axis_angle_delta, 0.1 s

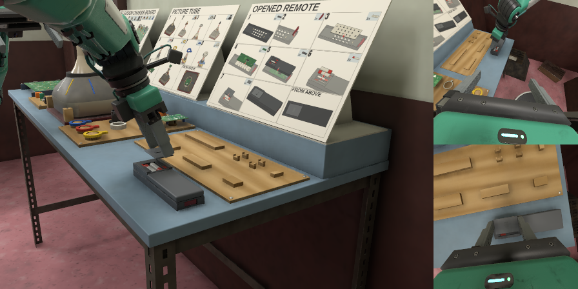R 606 -196 66, 36 3 -93, 12 -99 2, 55. L 411 82 243, 29 -76 -58, -94 -33 -4, 110. Camera 397 -886 292, 41 86 -30, 90 -43 0

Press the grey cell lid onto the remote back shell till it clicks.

right position: -1.1 -0.1 -0.8; rotation: -0.15 0.57 0.81 0.3; gripper: 5.0
left position: 0.0 0.0 0.0
